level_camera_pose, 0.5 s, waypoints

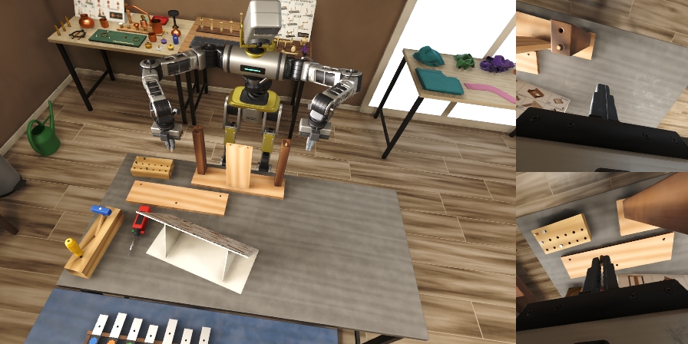R -302 927 858, 0 100 0, 99 0 -12, 6. L 263 811 787, 0 100 0, 99 0 -12, 0. Base. Camera 1921, 6 78 62, 100 -8 0
R424732465500600500599500488006 L566703447500600500599500488000 B500500500

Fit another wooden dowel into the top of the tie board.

R466708460500600501599500488000
